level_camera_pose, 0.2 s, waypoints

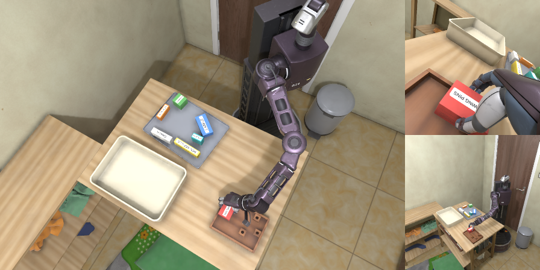R 22 1298 186, -14 98 -17, -87 -3 50, 49, tips 13 8 105, 20 70 105, 5 70 105, -9 36 47, -18 35 43. Base. Camera 2148, -6 92 38, 100 7 0
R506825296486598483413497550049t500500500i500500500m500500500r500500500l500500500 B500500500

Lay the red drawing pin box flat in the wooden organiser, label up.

R505825296487598483414498550060t500494500i500506500m500506500r501499501l501499501 B500500501
